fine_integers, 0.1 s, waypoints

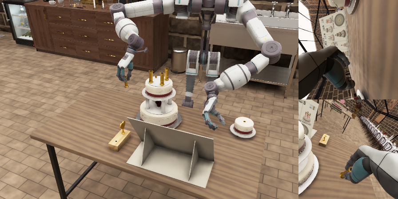R 625 -475 982, 1 0 -100, 85 -53 1, 9, tips 23 42 153, 30 72 154, 5 72 155. L 784 143 815, 59 64 -50, -77 63 -9, 62, tips 21 -17 153, 30 -99 154, 5 -100 154. Base. Camera 2127 46 1750, -84 -20 -51, -23 97 -1
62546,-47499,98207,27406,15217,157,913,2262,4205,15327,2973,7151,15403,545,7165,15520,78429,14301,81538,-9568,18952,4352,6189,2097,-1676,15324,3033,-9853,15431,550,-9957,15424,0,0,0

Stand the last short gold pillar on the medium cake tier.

64824,-39955,104487,27682,14773,19,0,2057,4996,15130,2973,6751,15304,567,6622,15335,78459,14258,81578,-9569,18956,4341,6208,2105,-1653,15323,3030,-9869,15432,553,-9959,15420,33,-10,-2
